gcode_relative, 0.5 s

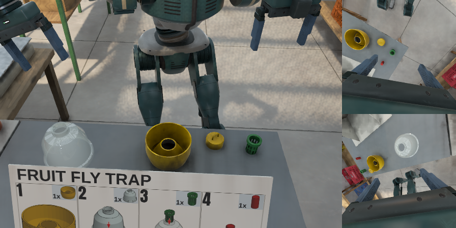R 365 -432 264, 21 33 -92, -38 -84 -39, 110. L 468 110 308, 0 0 -100, 0 100 0, 110. Base. Camera 991 -274 643, -70 17 -69, 22 97 2

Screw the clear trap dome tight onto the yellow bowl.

T1 G91 G1 X30.1 Y48.3 Z-30.2 A7.4 B-1.2 C4.1 S110.0
